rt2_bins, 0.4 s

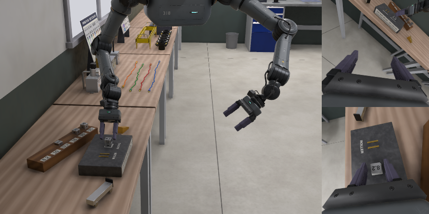R 378 -391 95, 63 -16 -76, -25 -97 0, 48. L 460 154 168, 0 -80 -59, -94 -20 27, 94. Base. Camera 1989 -425 871, -92 16 -37, 17 99 0

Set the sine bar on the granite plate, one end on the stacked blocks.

0 128 128 153 128 128 128 126 128 128 128 128 128 128 0 128 128 128
